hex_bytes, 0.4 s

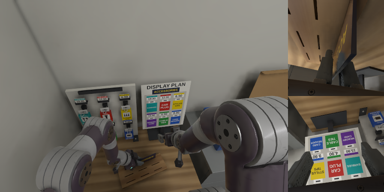R 126 601 367, -9 80 60, -99 0 -14, 94. L -23 866 357, 57 79 22, -37 1 93, 17. Base. Camera 1649, 0 68 73, 100 0 0

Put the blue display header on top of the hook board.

8008008008008008000008097FF80A8067F8807E1E800800800
